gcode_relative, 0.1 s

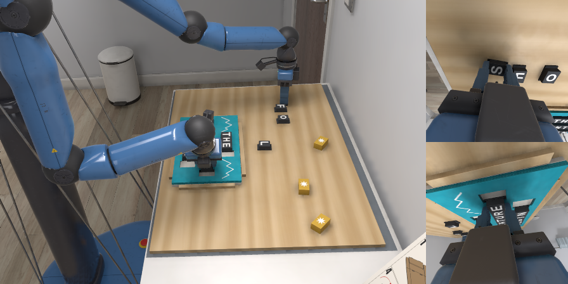R 374 -25 828, 0 53 -85, -100 1 0, 33. L 645 332 814, 0 0 -100, -17 -98 0, 33. Base. Camera 443 -947 1590, -4 80 -60, 100 1 -6

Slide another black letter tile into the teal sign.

T1 G91 G1 X0.0 Y1.7 Z-0.1 A0.0 B0.0 C0.0 S48.9
T2 G91 G1 X0.0 Y0.0 Z0.0 A0.0 B0.0 C0.0 S26.0
